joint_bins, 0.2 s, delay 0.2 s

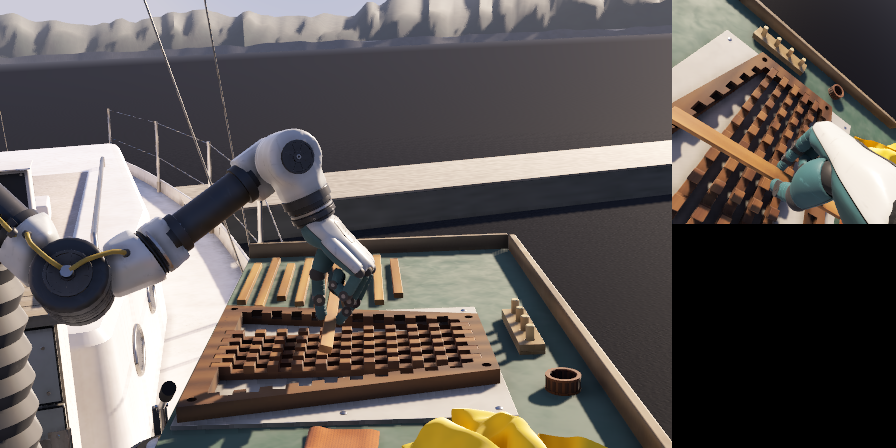R joints 30 36 90 24 -101 30, 492 -468 80, -23 16 -96, 80 -53 -28, 4, tips 15 32 125, 16 58 126, 6 45 63, -10 42 57, -22 41 51. Torso joints 391. Base. Camera -35 -1452 448, 47 86 -21, 87 -49 -5

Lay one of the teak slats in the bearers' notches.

125 123 125 121 134 127 0 128 128 128 128 128 128 128 128 128 128 128 128 128 128 128 128 128 128 128
